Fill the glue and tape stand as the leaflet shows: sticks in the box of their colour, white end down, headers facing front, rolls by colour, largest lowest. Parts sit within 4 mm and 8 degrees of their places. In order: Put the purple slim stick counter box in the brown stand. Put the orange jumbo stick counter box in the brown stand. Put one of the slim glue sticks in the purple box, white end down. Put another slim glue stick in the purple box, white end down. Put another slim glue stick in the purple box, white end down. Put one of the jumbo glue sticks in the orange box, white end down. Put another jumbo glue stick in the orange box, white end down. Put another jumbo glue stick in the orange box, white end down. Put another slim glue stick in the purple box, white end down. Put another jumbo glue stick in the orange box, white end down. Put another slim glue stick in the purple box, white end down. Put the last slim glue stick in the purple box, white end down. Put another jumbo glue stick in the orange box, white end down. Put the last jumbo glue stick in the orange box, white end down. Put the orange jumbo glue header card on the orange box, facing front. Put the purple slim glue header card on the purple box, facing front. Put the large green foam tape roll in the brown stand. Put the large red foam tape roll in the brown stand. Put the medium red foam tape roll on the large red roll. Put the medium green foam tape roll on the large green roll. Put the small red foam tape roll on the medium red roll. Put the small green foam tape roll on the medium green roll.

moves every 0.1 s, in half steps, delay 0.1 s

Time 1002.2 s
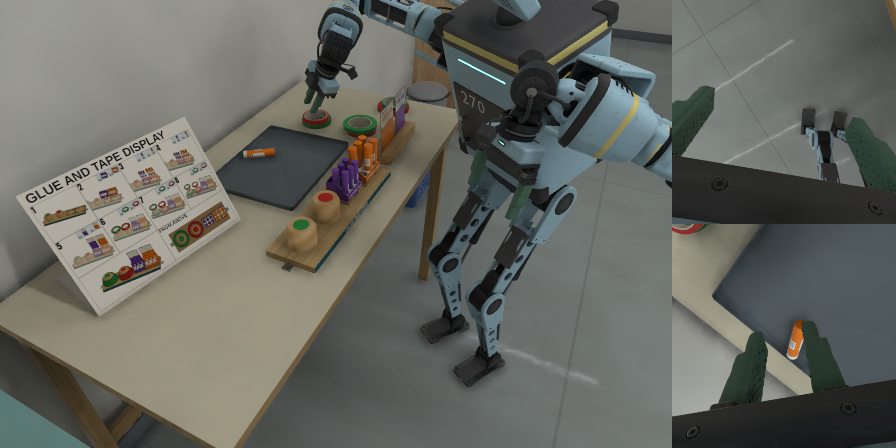C539 R477668593461591517543534416030e516605656 L571637434481598490465503594110e648611412

R440548495472524507500e500532506
R436552491472524507500
R433558489472524507500
R435560485472522505500
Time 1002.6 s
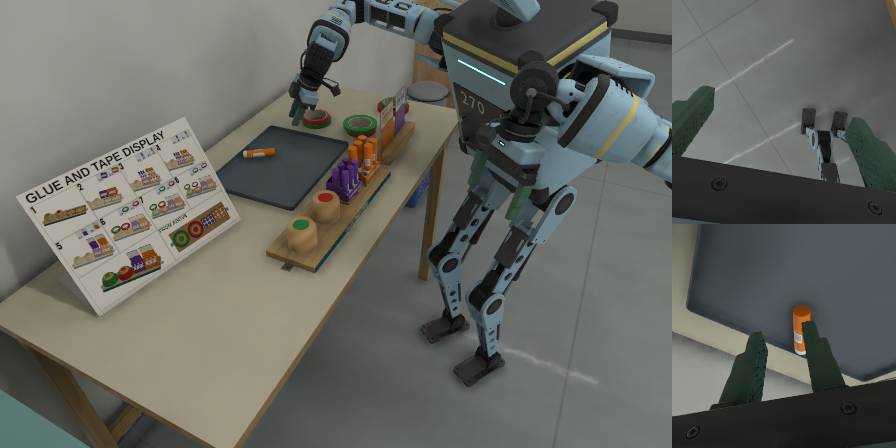C539 R463679592459591506524517404030e515611657 L571637434481598490465503593110e648611412

R441558483476518505500
R455546484482514503500
R471532487486510503500
R486516493
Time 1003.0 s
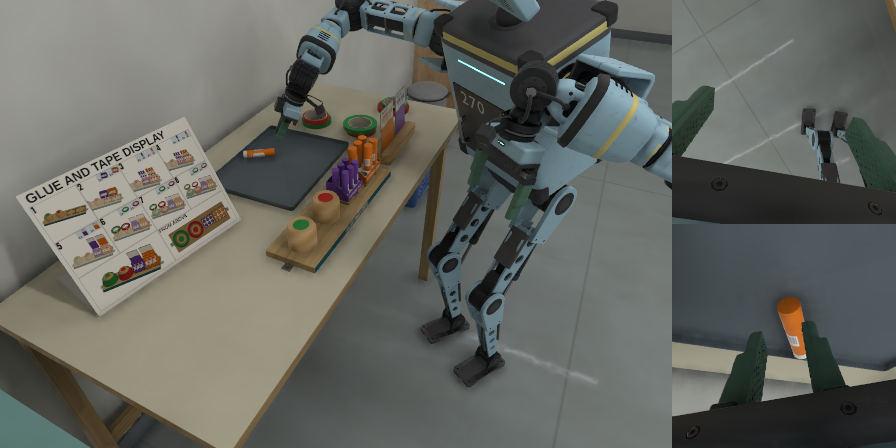C539 R451690590457590498510502401030e512615653 L571637434481598490465503593110e648611412

hold
hold
hold
R496504498498500506500
R492508498499498512500
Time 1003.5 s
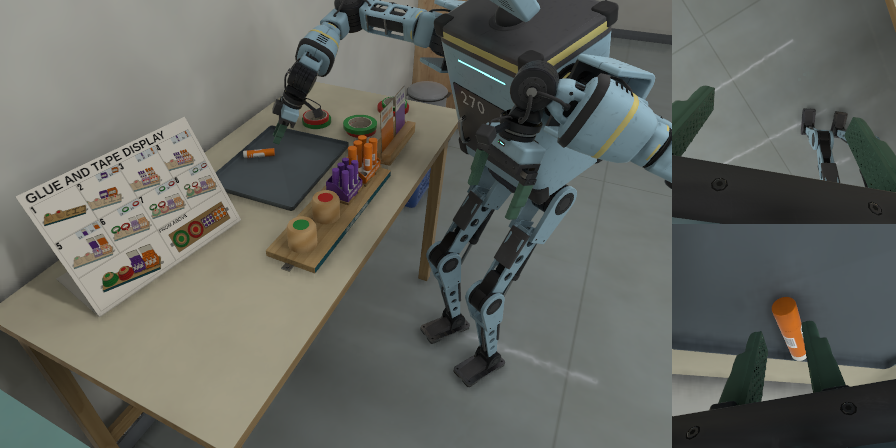C539 R450691589456590496510500400030e511616653 L571637434481598490465503594110e648611412

R490510496499498514500
R488510497497498516500
R488512497497496518500
R488514497497496518500
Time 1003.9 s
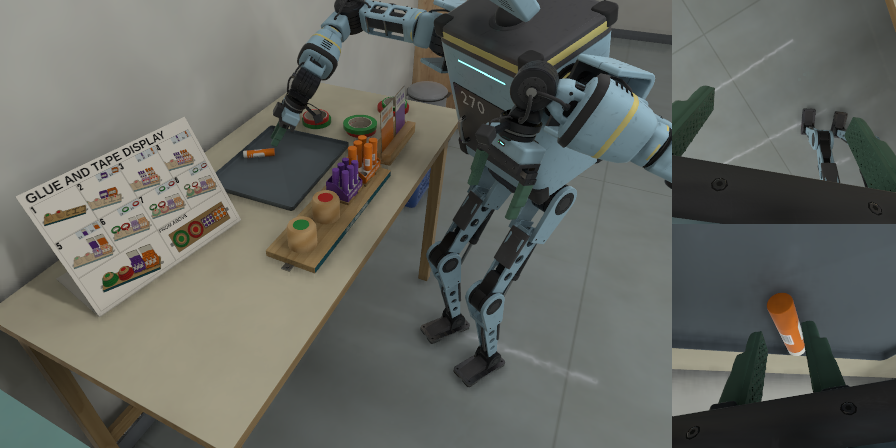C539 R448693588447584494511500401030e511618653 L571637434481598490465503593110e648611412

R490520496497498516500e498508496
R492528498499498512500
R496532498
R500532500500500502500
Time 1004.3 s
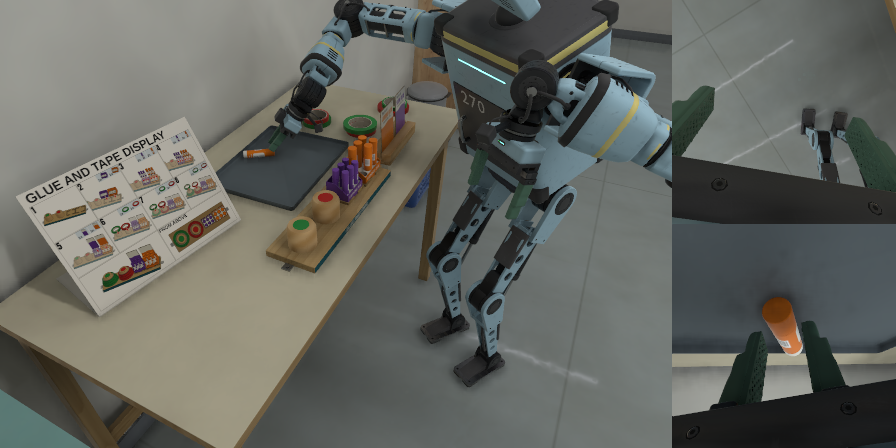C539 R445697588437577492513500401030e511621653 L571637434481598490465503593110e648611412

R500516500
R500504500
R500500500
R500500500500500500496
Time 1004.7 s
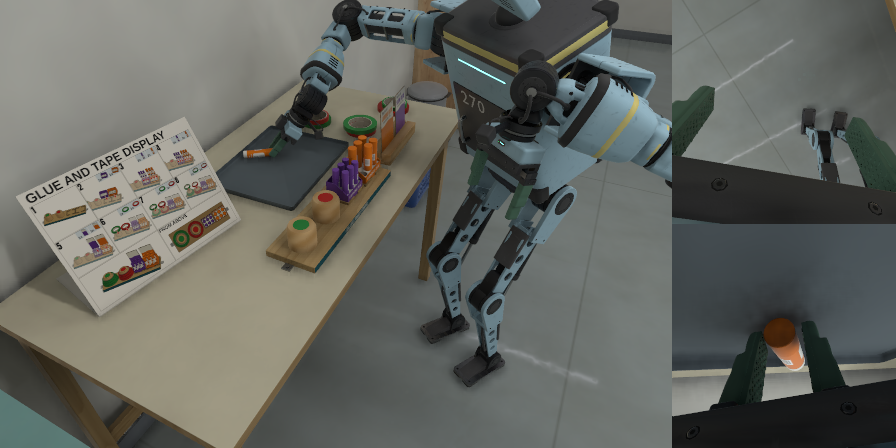C539 R445702588437577492513500401030e510623652 L571637434481598490465503593110e648611412

hold
R500500500500500500496
hold
R500500500500500500496
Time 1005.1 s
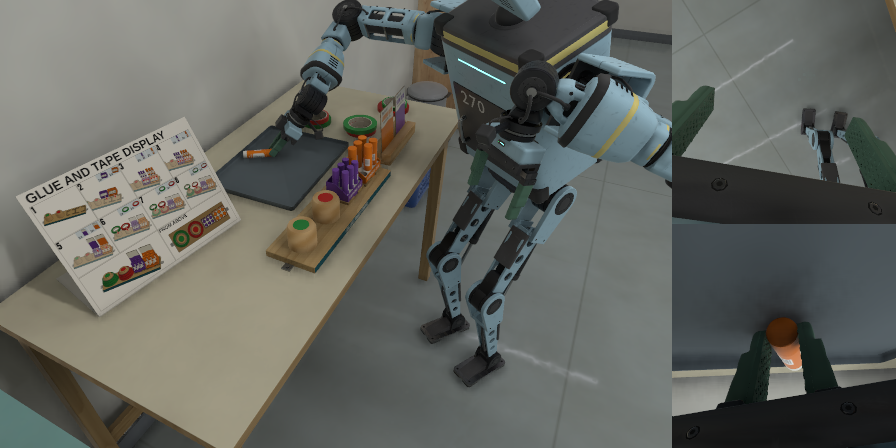C539 R445702588437577492513500401023e510623652 L571637434481598490465503593110e648611412

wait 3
R500480500
R500456500
R502428500506498500500
R506410498512494497500e508462510
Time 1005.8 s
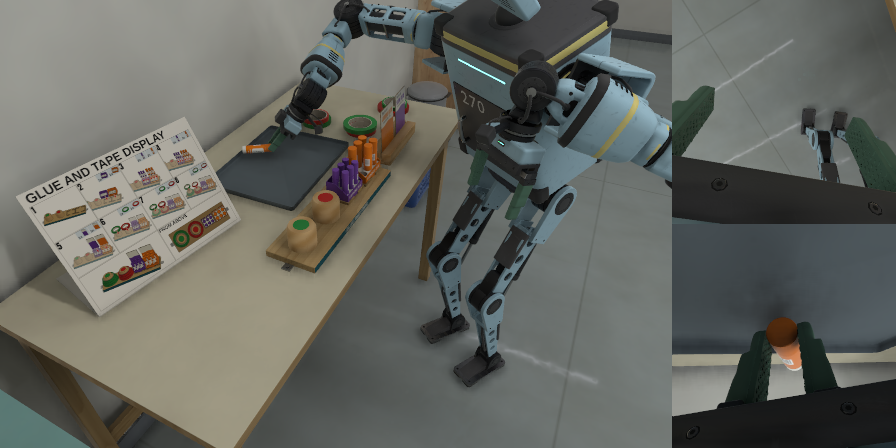C539 R445695588437577492513500401023e511621653 L571637434481598490465503593110e648611412

R510398496518490495500e506456506 Le498504500
R514394493524488495500e502458498
R522398489530486495500e498458490
R527398483532484492500e493452480
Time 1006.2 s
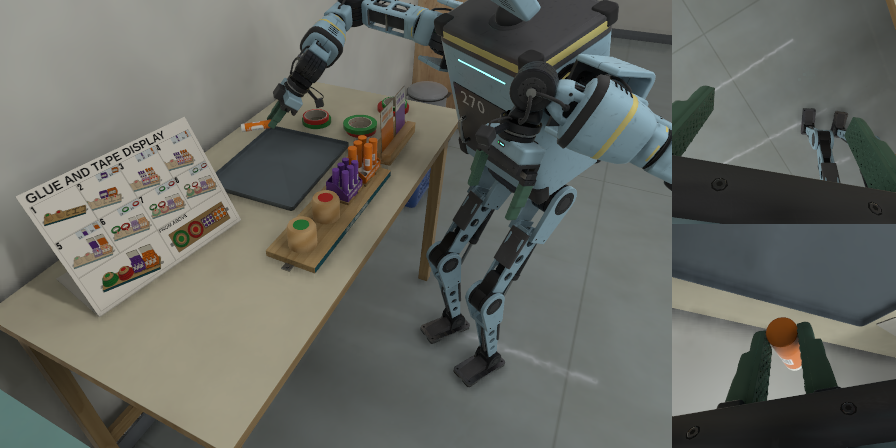C539 R448673587439580498521514403023e513613655 L571638434482598490465503593110e648611412

R535410478532482492500e489452473
R541426476532482490500e490454466
R545438472532482490500
R551446468531482488500
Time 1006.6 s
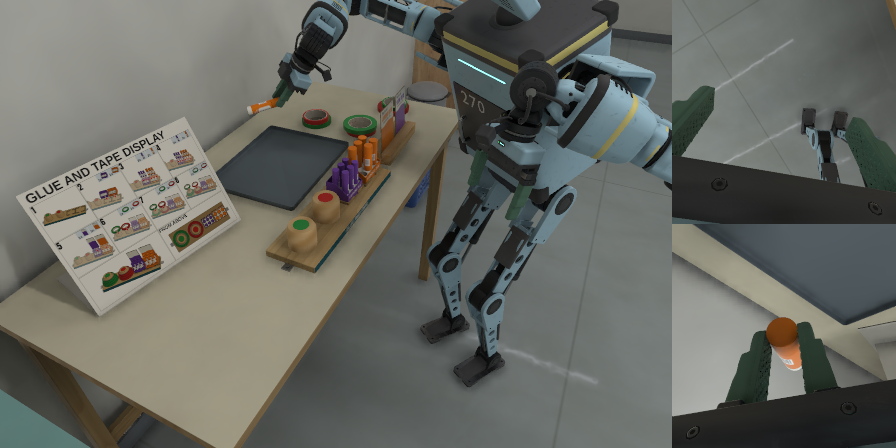C539 R456655582444582509536534413023e511603650 L571637434482598490465503593110e648611412

R554458465531480488500
R556466465531480488500
R558476463531482487500
R560482461529482485500e489462434
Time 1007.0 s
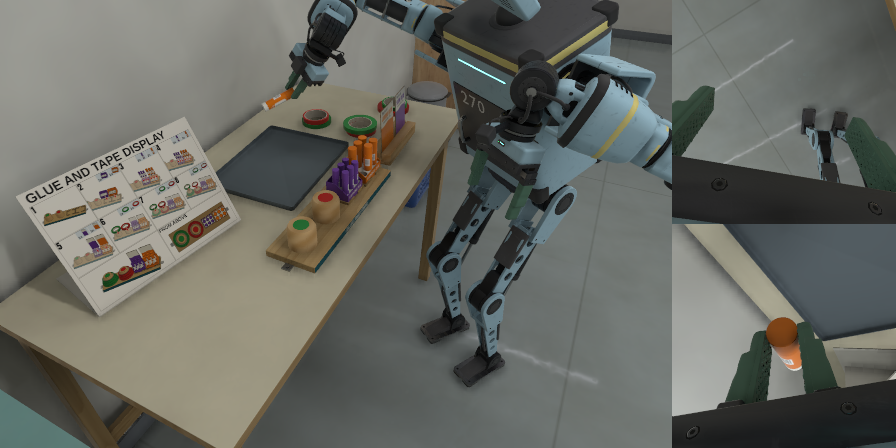C539 R469646575449583521551549430023e509594640 L571637434482598490465503593110e648611412

R562488459529480485500e493460434
R564494459527480485500
R566498459527482485500
R568500459527482483500
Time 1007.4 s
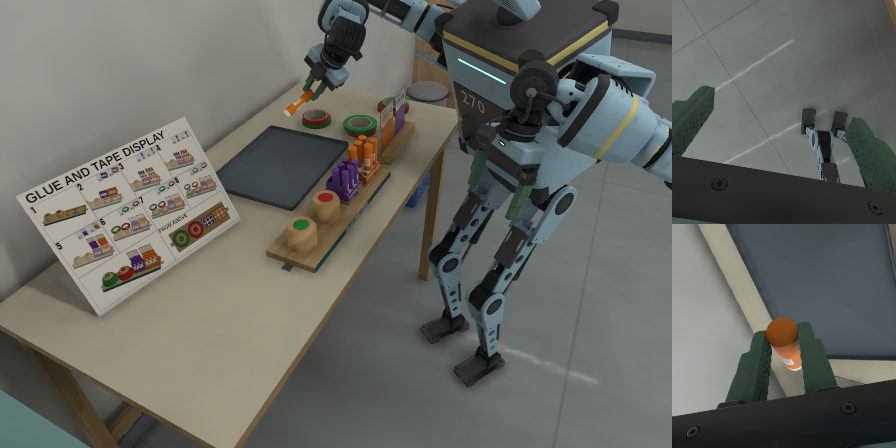C539 R483644566454583532567556451023e507586625 L571637434482598490465503593110e648611412

R568500459527482481500e508464416
R566502459527482481500e516458415
R564502459527482481500e516470415
R562506463527480481500e518476419
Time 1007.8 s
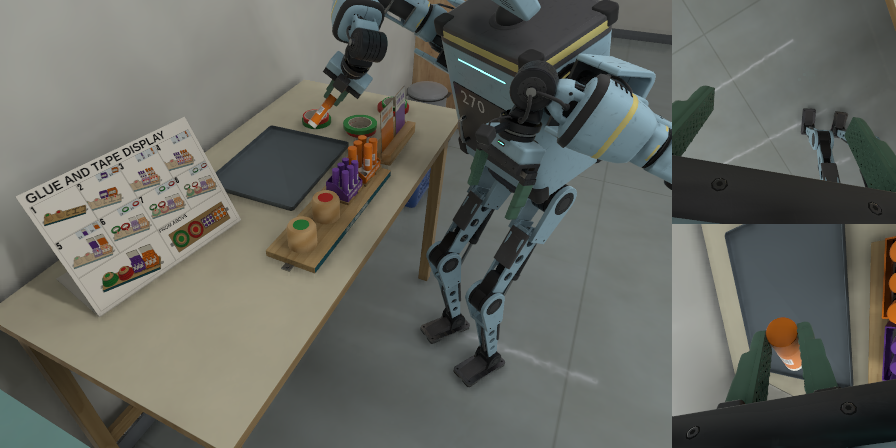C539 R498644557460581544580554473023e508579607 L571637434482598490465503593110e648611412

R560508465525482479500e518484423
R558510465525482479500e522488423
R554514465525482477500e524490425
R553518467523484477500e521502429
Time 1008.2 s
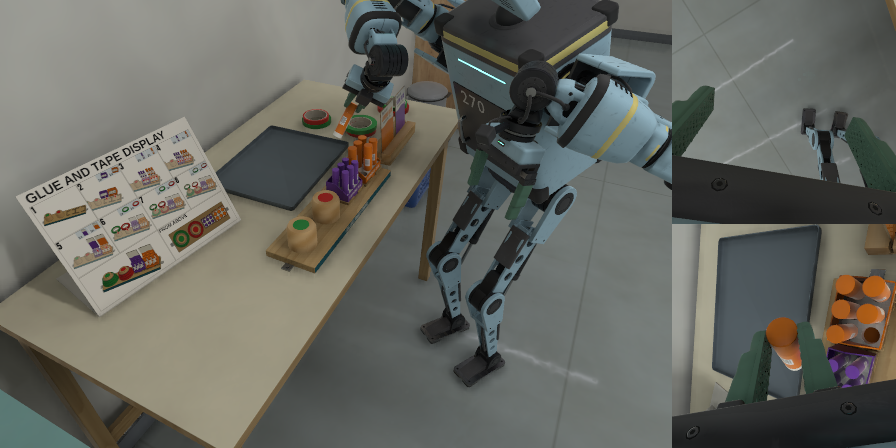C539 R511646549466577554590543495023e512575590 L571638434482598490465503594110e648611412

R549522472523484477500e525502431
R545528476525482475500e523510433
R541530476523484475500e513526439
R537538480523484475500e513530441
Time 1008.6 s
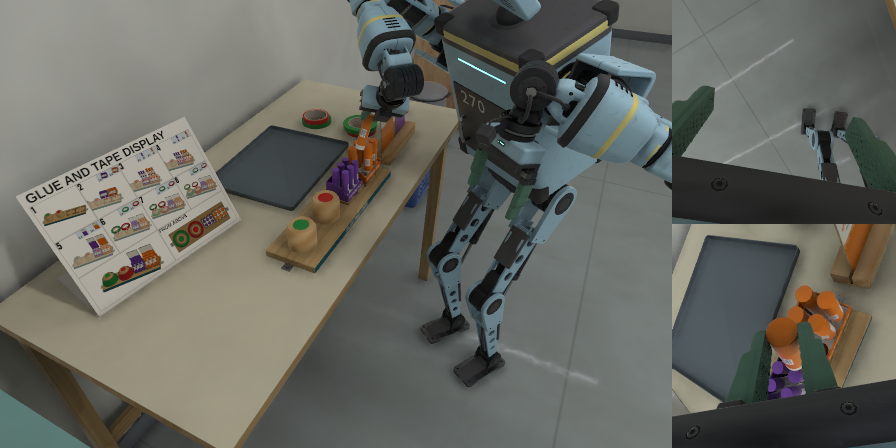C539 R521651543472572564596525514023e517576574 L571637434481598490465503593110e648611412

R527546485523484475500e517528443
R516554491521486475500e506540454
R486558509515490481500
R457556524508494490500
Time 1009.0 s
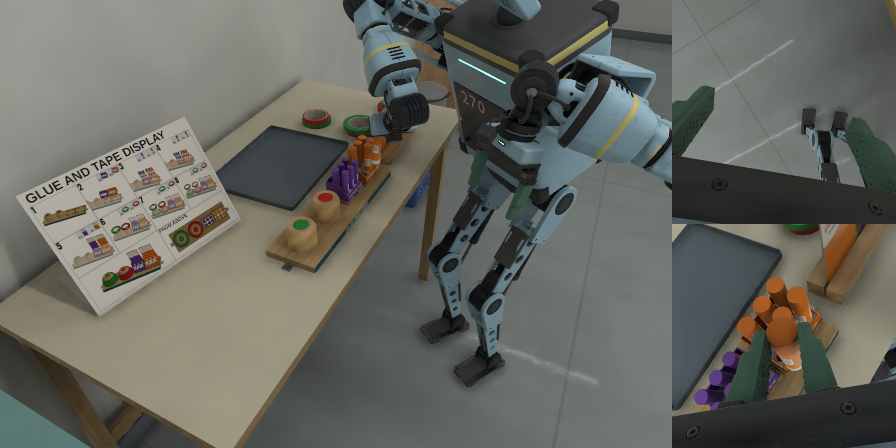C539 R526662540478565572596503527023e520584562 L571637434481598490465503593110e648611412

R453542526502498496500
R467526520
R484512509
hold
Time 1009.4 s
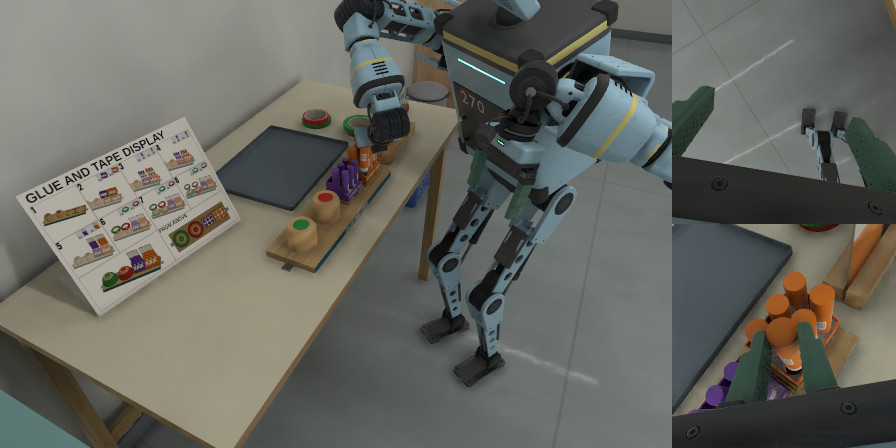C539 R517670545479564573596500528023e514591564 L571637434481598490465503594110e648611412

hold
hold
R498504498502500500500
R496508496504500500500
R498508496
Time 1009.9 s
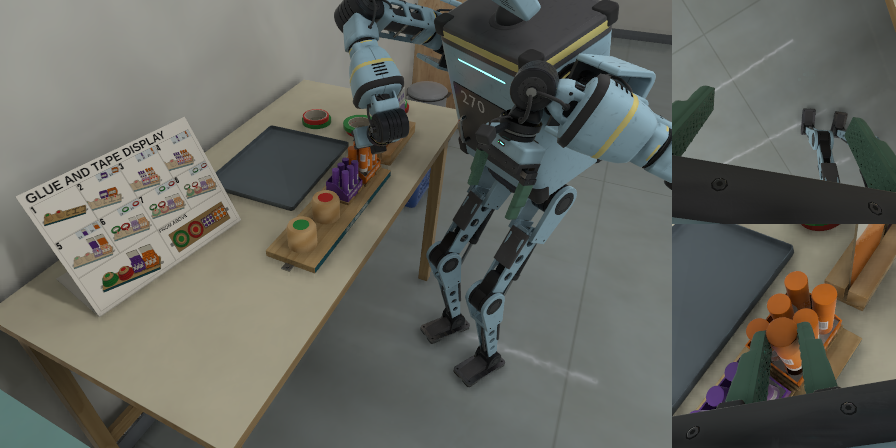C539 R517670545478564574596500528023e514591564 L571637434481598490465503593110e648611412

R498508496
R498510498
R500510500
R500508500
